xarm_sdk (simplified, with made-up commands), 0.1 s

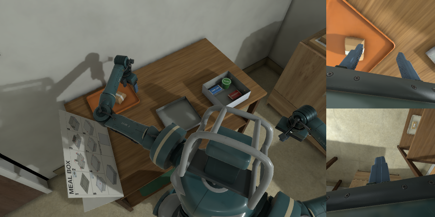R 432 -138 138, 1 0 -100, 0 100 0, 0. L 257 671 106, 0 -2 -100, 10 -99 2, 75. Base. Camera -196 -29 1075, 39 39 -83, 62 -78 -8
right.set_servo_cartesian([431.6, -137.5, 138.1, 179.8, 0.3, -179.9])
right.set_gripper_position(0)
left.set_servo_cartesian([257.0, 671.5, 106.0, 179.1, -0.1, 5.9])
left.set_gripper_position(579)
base.move(0.0, 0.0, 0.0)

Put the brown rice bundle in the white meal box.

right.set_servo_cartesian([431.4, -137.7, 138.2, 179.8, 0.3, -179.9])
left.set_servo_cartesian([219.9, 721.9, 103.5, 179.0, 0.0, 8.7])
base.move(0.1, -0.1, 0.0)
